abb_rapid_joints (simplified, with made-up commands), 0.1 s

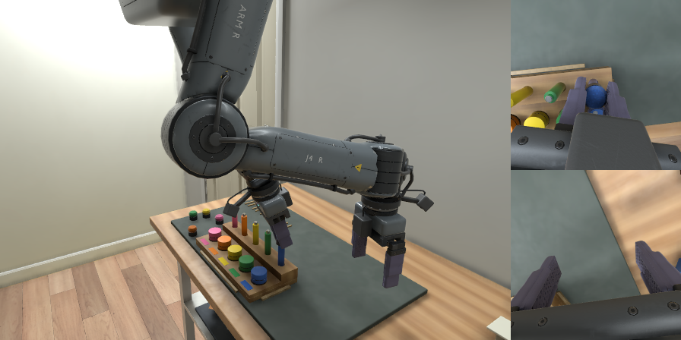R joints -28 3 13 108 -38 -76 -137, 246 -294 125, 2 0 -100, -26 -97 0, 94. L joints 19 6 -106 89 14 -78 77, 157 -108 123, 32 -9 -94, -26 -96 0, 26. Torso joints 758. Base. Camera -260 -663 527, 50 80 -32, 85 -53 -1
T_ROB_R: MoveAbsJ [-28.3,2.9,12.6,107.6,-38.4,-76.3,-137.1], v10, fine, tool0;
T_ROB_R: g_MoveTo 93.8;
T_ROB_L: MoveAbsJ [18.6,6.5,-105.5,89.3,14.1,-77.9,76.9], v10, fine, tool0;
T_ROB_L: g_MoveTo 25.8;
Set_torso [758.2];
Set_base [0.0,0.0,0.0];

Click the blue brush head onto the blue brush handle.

T_ROB_R: MoveAbsJ [-28.5,2.8,12.7,107.8,-38.5,-76.4,-137.1], v10, fine, tool0;
T_ROB_L: MoveAbsJ [17.8,6.5,-105.2,87.2,13.7,-76.8,76.7], v100, fine, tool0;
T_ROB_L: g_MoveTo 0.5;
Set_torso [757.3];
Set_base [0.0,0.1,0.0];
